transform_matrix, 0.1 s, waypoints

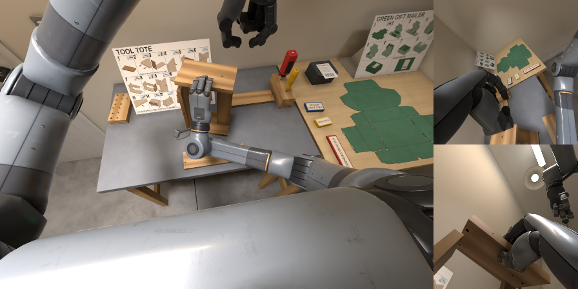R 559 -32 299, 94 -33 -1, 2 3 100, 9, tips 17 31 123, 24 57 125, 6 57 124, -13 56 121. L 426 -115 499, 0 1 -100, -18 98 1, 5, tips 17 -32 107, 25 -61 109, 6 -44 74, -13 -40 66. Base. Head -9 62. Camera 114 -10 698, 46 -7 -89, -16 -99 0
right matrix: 0.331 0.020 0.943 0.559 0.943 0.034 -0.332 -0.032 -0.039 0.999 -0.008 0.299; gripper: 0.009; thumb: 0.017 0.031 0.123; index: 0.024 0.057 0.125; middle: 0.006 0.057 0.124; ring: -0.013 0.056 0.121
left matrix: -0.985 -0.175 0.001 0.426 -0.175 0.984 0.007 -0.115 -0.002 0.007 -1.000 0.499; gripper: 0.005; thumb: 0.017 -0.032 0.107; index: 0.025 -0.061 0.109; middle: 0.006 -0.044 0.074; ring: -0.013 -0.040 0.066
base: 0.000 0.000 0.000
head: -0.159 1.089

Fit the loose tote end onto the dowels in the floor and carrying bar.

right matrix: 0.316 -0.012 0.949 0.560 0.947 0.057 -0.315 -0.030 -0.050 0.998 0.029 0.295; gripper: 0.000; thumb: 0.022 0.073 0.101; index: 0.022 0.029 0.111; middle: 0.006 0.044 0.118; ring: -0.012 0.048 0.118
left matrix: -0.984 -0.176 0.003 0.425 -0.176 0.984 -0.002 -0.115 -0.003 -0.002 -1.000 0.499; thumb: 0.017 -0.031 0.107; index: 0.026 -0.061 0.109; middle: 0.006 -0.044 0.075; ring: -0.013 -0.041 0.066
head: -0.159 1.086
